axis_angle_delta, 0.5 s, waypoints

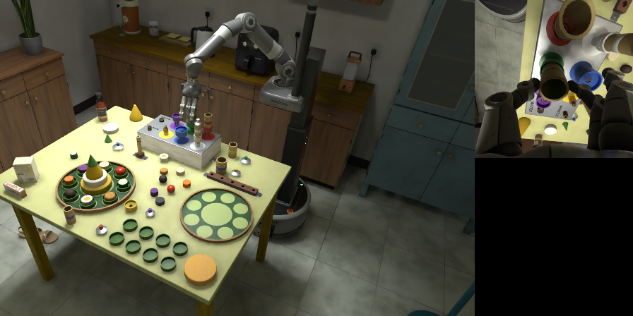R 439 507 1092, 0 5 -100, -17 98 5, 50, tips 0 -38 176, 30 97 176, 0 35 178, -30 95 176. Base. Camera -433 2090 2133, 27 -75 -60, -92 -39 8

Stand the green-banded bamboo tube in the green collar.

position: -1.0 0.0 2.3; rotation: 0.03 0.10 0.99 0.3; gripper: 6.2; thumb: 0.0 -0.7 0.0; index: 0.0 0.6 -0.4; middle: 0.0 0.8 0.0; ring: 0.0 0.7 -0.3
base: 0.0 0.0 0.0
